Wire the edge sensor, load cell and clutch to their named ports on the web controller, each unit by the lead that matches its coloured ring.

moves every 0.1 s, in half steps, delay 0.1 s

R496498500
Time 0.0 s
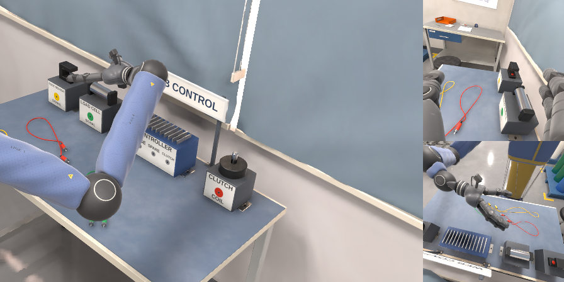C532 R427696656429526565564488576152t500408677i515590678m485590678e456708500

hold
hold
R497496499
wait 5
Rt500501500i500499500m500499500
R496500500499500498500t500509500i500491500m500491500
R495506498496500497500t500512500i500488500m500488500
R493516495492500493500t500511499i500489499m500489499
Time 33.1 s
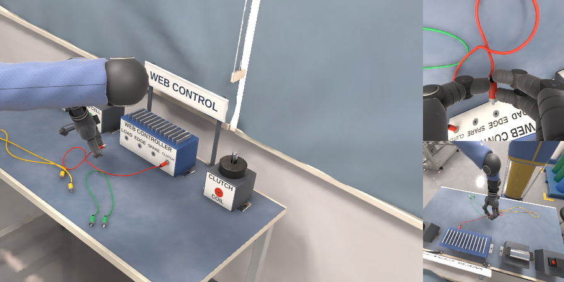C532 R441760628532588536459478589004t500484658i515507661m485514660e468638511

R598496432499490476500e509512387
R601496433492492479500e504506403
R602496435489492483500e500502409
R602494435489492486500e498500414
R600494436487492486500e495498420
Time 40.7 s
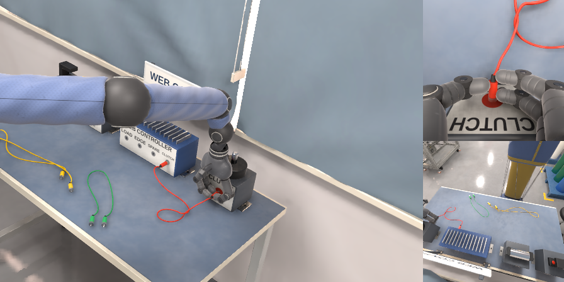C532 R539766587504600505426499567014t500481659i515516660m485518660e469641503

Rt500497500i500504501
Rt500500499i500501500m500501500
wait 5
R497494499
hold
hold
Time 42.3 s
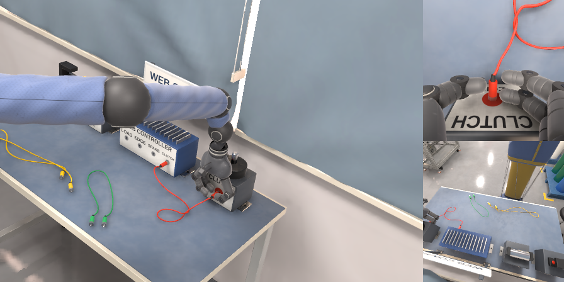C532 R538764587504600506426499567019t500479658i515521660m485520660e469639501

R478474482499494498500
R471472476500484496500
R461470475502474490500
R451476473501458484500
R442480477502444477500
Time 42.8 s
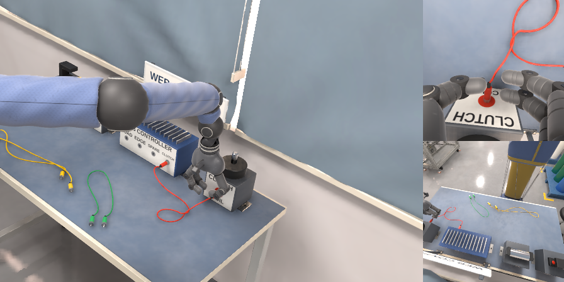C532 R530757581511599508414506551019t500479658i515521660m485520660e468634486

R434488488501432466500e492506406
R426494494500426458500e490520407
R420498501495422453500e489534414
R416498505490422452500e489534427
R413502509484426454500e492516457
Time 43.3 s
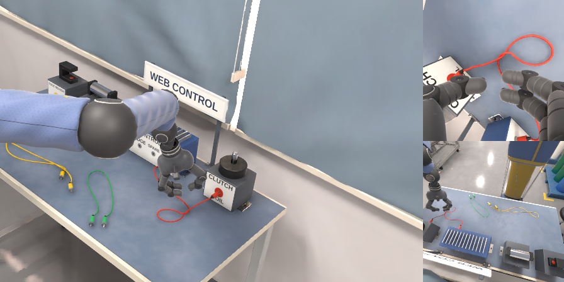C532 R512756580539590521411543485019t500479658i515521660m485520660e465637462

R412504512480428459500e494518470
R414504511474428464500e498530479
R416504510468428471500e501520493
R418502511465430475500e502500508
R418500511463430478500e503508512
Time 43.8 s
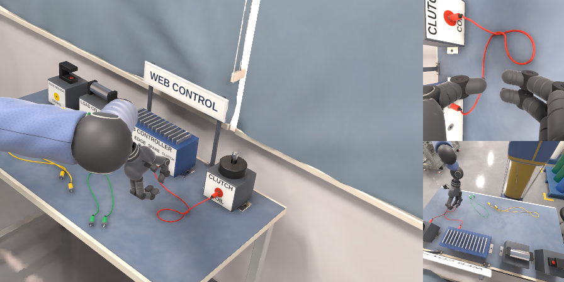C532 R490757583550582529459552425019t500479658i515521660m485520660e465640460

R416500510461430479500e503518510
R416502510464430480500e506508517
R418502511464430480500e506496526
R418502511464428480500e508490534
R417502512464428480500e507486541
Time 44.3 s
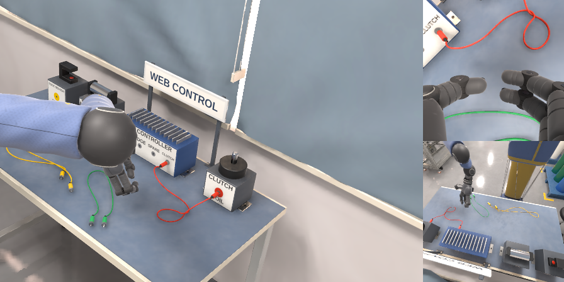C532 R468759586546583532526522406019t500479658i515521660m485520660e466640467

R417500512463428483500e506484544
R419500513459428489500e505478551
R419502513457426494500e504472558
R419500513454424502500e502468564
R422498513453424509500e500470569
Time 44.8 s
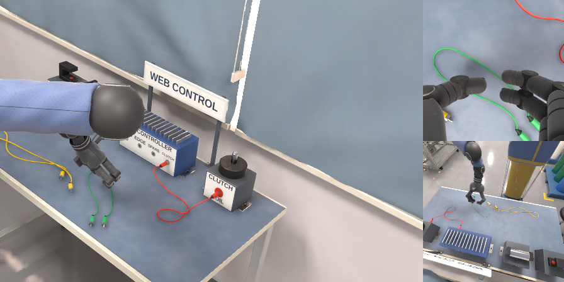C532 R446760590533591527582487444019t500479658i515521660m485520660e468632484

R424502513454422516500e498472570
R428504513458424518500e496474573
R435506512465430519500e496486569
R443508510472440520500e495496563
R453508505479456517500e495496549
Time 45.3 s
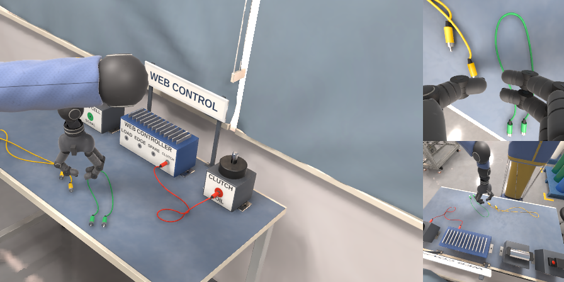C532 R427762593507600506599493512019t500479658i515521660m485520660e467626504

R466508503486470511500e496502538
R477504502493482508500
R487500502497492504500
hold
R496498500
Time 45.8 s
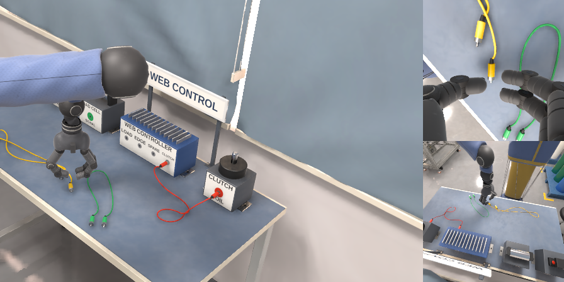C532 R422764593500600499596500528019t500479658i515521660m485520660e466626510

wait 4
R500498500
hold
hold
hold
R495502503
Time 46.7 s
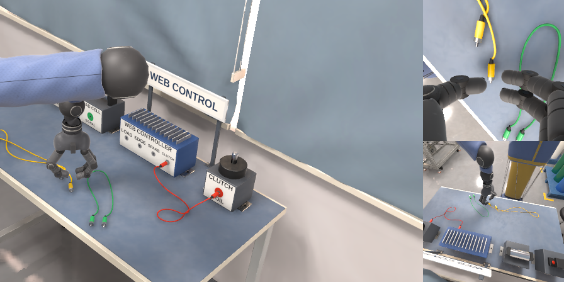C532 R422764593500600500596500528019t500479658i515521660m485520660e466626510

R494510505
R493524508
R489536510
R489540510500502500500
R493536508500502500500
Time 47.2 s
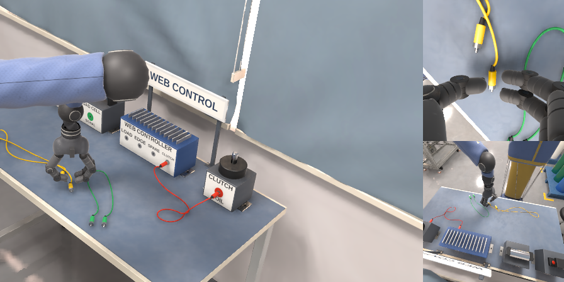C532 R420772595500600499596500527019t500479658i515521660m485520660e466632515

R495530503
R496520500
R496512500
R498506501
R498500501
